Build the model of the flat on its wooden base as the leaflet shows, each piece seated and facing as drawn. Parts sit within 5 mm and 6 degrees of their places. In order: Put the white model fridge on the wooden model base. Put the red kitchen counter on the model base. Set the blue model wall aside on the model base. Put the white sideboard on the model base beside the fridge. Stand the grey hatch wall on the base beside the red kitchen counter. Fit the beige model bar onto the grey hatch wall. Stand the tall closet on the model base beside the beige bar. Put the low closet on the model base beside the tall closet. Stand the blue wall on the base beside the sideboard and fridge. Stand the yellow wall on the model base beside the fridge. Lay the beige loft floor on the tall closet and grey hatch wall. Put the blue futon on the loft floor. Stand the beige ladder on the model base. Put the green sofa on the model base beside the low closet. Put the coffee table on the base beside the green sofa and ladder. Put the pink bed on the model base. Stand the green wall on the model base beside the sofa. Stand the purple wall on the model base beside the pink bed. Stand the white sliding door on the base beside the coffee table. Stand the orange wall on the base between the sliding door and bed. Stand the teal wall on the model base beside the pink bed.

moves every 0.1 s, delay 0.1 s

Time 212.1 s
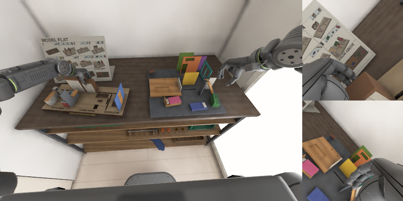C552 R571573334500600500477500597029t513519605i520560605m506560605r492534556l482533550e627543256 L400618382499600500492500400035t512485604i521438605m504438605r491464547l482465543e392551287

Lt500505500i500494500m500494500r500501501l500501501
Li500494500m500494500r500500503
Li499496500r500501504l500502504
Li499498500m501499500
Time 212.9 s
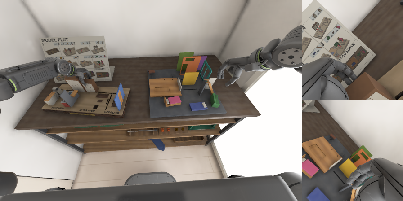C552 R571573334500600500477500597029t513519605i520560605m506560605r492534556l482533550e627543256 L400617381499600500492500400047t512490604i520431605m505431605r492466554l482468548e392550287

L513457495500496500500t500497500i500503500m500503500l500499502
L531461490500491500500t500491500i500508500m500509500r500500501
L549471484500486500500t500488500i500512500m500512500l500500501e503467499
L562481480500481500500t500489500i500511500m500508500
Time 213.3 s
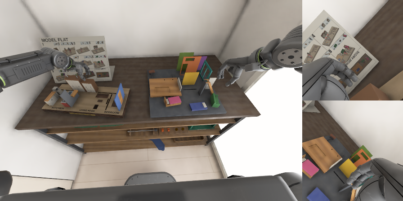C552 R571573334500600500477500597029t513519605i520560605m506560605r492534556l482533550e627543256 L405605380499600500497500400036t512485605i520437606m505437606r492466555l482467550e390544285

L568487478500479499500t500496500i500506500m500506500
L571489478500478499500t500497500i500503500
L572490478500478499500t500498499i500502499m500502499
L572490478500478500500t501492498i499505499m500505498r500500498l500500499e533484525
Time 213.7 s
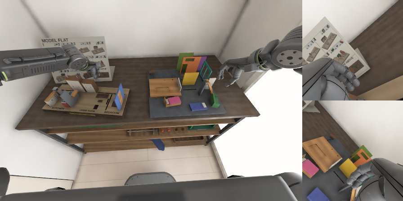C552 R571573334500600500477500597029t513519605i520560605m506560605r492534556l482533550e627543257 L426602374499600500519500402020t512478605i520445606m505445606r492466556l482467550e393536287

L572490478500478500500t500499500i500501500m500501500r500499500l501500500e539484527
L572491478500478500500t501495499i500502499m500503499r500500499l500500499e546485529
L572491477500478500500t500502501i500497500m500498501r500500501l500500501e554482529
L572491477500478500500t500502501e565474527
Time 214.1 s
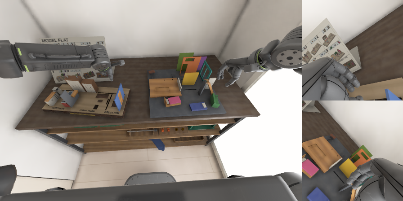C552 R571573334500600500477500597029t513519605i520560605m506560605r492534556l482533550e627543256 L448599367500600500542500409013t513473603i520448604m505448604r492466555l482467549e403531294

L572491477500478500500e575466522
L571490477500478500500e580469517
L571490477500478500500e582475512
L569491477500478500500e583479505
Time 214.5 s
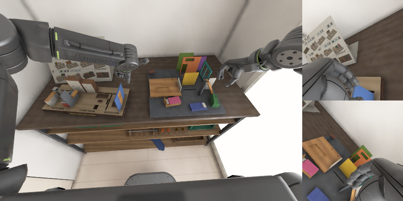C552 R571573334500600500477500597029t513519605i520560605m506560605r492534556l482533550e627543256 L470596361500600500562500421018t513476605i520445605m505446605r492466556l482467550e424523302

L567491478500479500500e579488502
L559492481500482500500e570493498
L549493484500485500500e559495494
L532495489e541496494
